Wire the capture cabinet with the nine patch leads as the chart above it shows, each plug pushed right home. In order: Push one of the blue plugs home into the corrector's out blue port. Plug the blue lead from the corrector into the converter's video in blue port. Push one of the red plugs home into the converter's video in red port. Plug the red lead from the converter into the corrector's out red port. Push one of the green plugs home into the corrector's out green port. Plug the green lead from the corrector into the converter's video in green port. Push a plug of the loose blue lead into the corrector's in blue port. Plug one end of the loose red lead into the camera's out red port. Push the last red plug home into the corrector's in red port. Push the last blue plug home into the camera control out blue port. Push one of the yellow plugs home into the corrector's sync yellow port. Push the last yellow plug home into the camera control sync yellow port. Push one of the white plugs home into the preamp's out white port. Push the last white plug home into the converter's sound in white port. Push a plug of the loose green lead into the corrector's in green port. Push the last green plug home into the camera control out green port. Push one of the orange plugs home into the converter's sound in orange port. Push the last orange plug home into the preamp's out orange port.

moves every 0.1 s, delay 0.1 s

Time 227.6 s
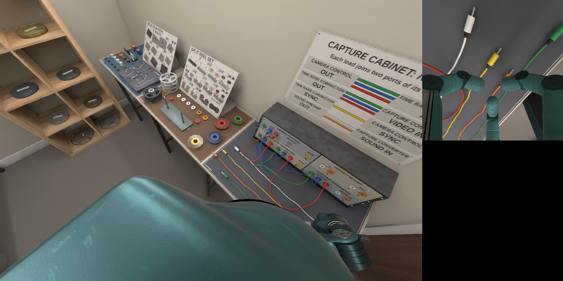C557 R598673257500600501424500434027t500478637i518511637m481511637e527647242

hold
hold
R501512500500497500500t500497500i502501500m498501500
R502524501500495500500
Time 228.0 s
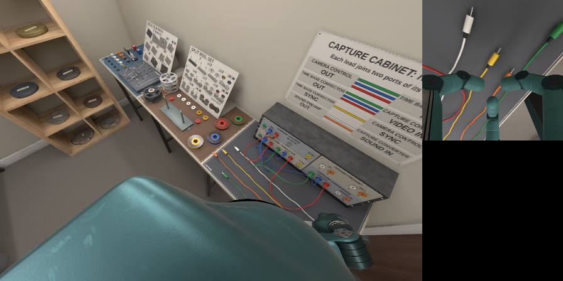C557 R599675257500600500426500433027t500478637i519511637m481511637e527647243

R502529502499495500500t500498500i502501500
R502527502500495499500
R501523501500496499500
R500517500
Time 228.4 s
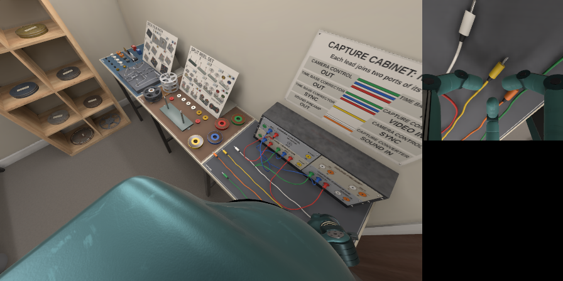C557 R599688258500600500431500428031t500476637i520512637m479512637e524648242

R500512500
R500509500
R500505500
hold
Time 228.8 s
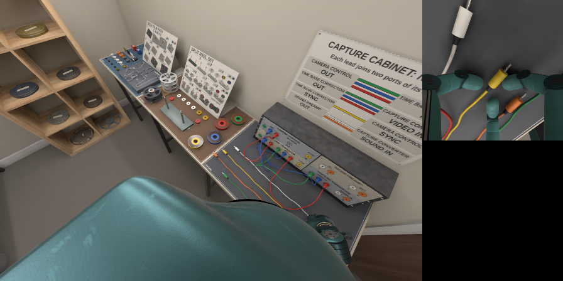C557 R599691258501600500431500428031t500476637i520512637m479512637e523648242

Rt500504500i497498500m503499500
Rt500506500i495497500m504497500
hold
Rt500504500i495497500m504497500
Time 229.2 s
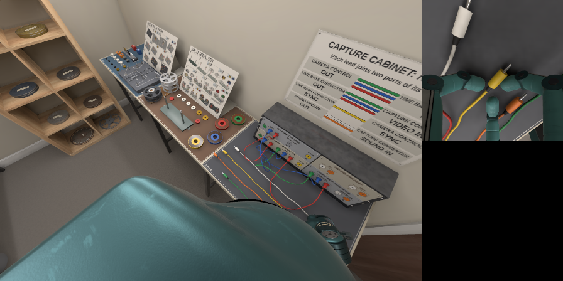C557 R599691258501600500431500428022t500481637i516509637m483510636e523648242

Rt500503500i495497500m504497500
Rt500503500m504498500
Rt500504500i495497500m504498500
Rt500499500i498499500m504497500
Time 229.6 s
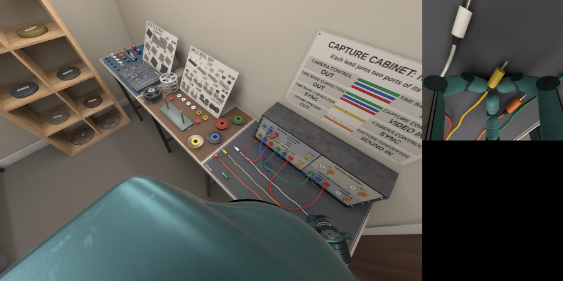C557 R599691258501600500431500428013t500484637i512507637m487507637e523648242

Ri500500499m504497500
Ri500500499m504497500
Rm504497500
Rm504498500
